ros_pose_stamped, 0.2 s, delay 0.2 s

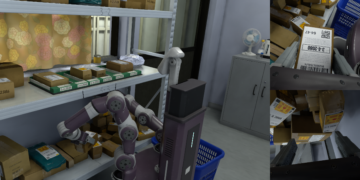R 623 -230 220, 5 -66 -75, 100 2 4, 94. L 310 236 247, 22 -75 -62, -96 -28 0, 79. Base. Camera -654 1041 956, 59 -74 -31, -76 -64 7
right_pose: {position: {x: 0.6227, y: -0.2300, z: 0.2201}, orientation: {x: 0.659, y: 0.663, z: -0.233, w: 0.267}}
right_gripper: {position: 0.0940}
left_pose: {position: {x: 0.3097, y: 0.2361, z: 0.2468}, orientation: {x: 0.719, y: -0.542, z: 0.348, w: 0.260}}
left_gripper: {position: 0.0789}
base: {forward: 0.0000, left: 0.0000, turn_left: 0.000}

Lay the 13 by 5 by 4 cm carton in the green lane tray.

right_pose: {position: {x: 0.6225, y: -0.2299, z: 0.2213}, orientation: {x: 0.660, y: 0.662, z: -0.233, w: 0.268}}
left_pose: {position: {x: 0.3088, y: 0.2360, z: 0.2476}, orientation: {x: 0.719, y: -0.543, z: 0.348, w: 0.260}}
left_gripper: {position: 0.0690}
base: {forward: 0.0459, left: 0.0000, turn_left: 0.000}
